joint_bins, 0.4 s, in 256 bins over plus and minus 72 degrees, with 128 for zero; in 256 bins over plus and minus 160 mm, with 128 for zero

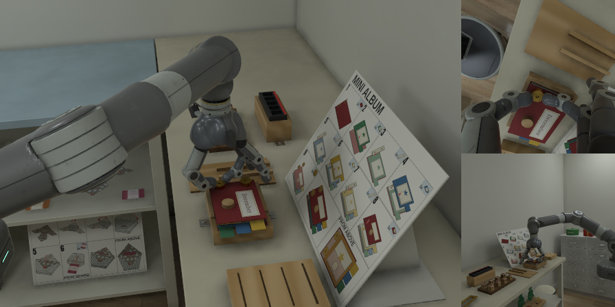R joints 18 62 83 91 -93 101 8, 570 289 60, 0 0 -100, 86 51 0, 15, tips 0 -21 158, 30 99 175, 0 17 160, -30 99 174. Torso joints 657. Base. Camera 612 -726 746, -1 86 -52, 100 0 -3

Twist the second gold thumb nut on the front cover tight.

128 128 128 128 128 128 128 33 128 114 135 128 129 128 128 149 139 128 129 127 128 128 128 128
